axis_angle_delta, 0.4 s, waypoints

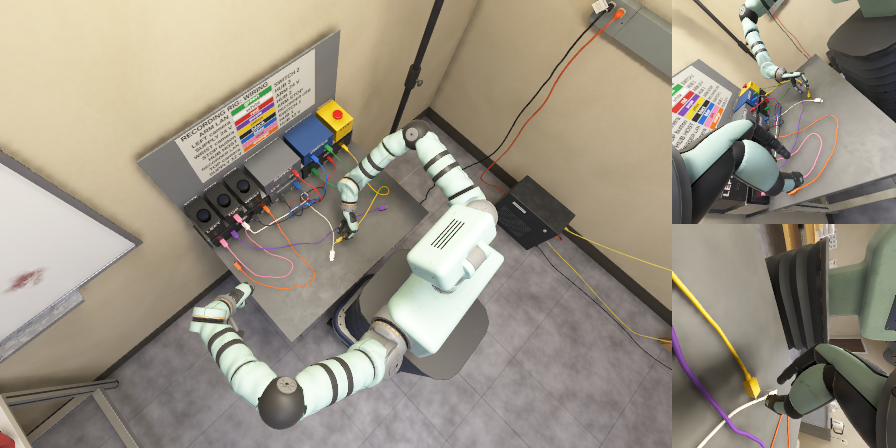R 368 -27 52, 13 56 -82, -97 23 1, 9, tips 13 24 104, 13 55 106, 5 36 62. L 414 369 238, 0 0 -100, -26 97 0, 12, tips 13 -22 104, 13 -57 105, 5 -36 62. Base. Camera 161 348 1304, 19 -29 -94, -74 -67 6

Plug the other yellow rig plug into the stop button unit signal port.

right position: 0.0 -0.2 -4.0; rotation: -0.01 -0.29 -0.96 0.2; gripper: 1.0; thumb: 0.0 0.1 0.0; index: 0.1 0.1 0.0; middle: 0.0 0.0 0.0
left position: 0.0 0.0 0.0; gripper: 1.2; thumb: 0.0 0.0 0.0; index: 0.0 0.0 0.0; middle: 0.0 0.0 0.0
base: 0.0 0.0 0.0
